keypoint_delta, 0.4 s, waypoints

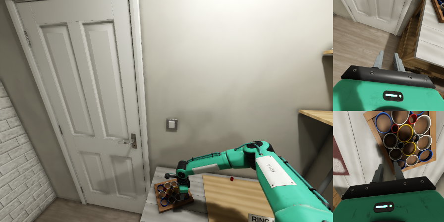R 94 749 505, 0 100 0, -5 0 100, 31. L -328 742 175, -1 73 68, 100 1 1, 30. Base. Camera 1605, 0 35 94, 100 0 0

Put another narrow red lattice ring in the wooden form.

R589502470519500499485500501 L500500500500500500500500500 B500500500
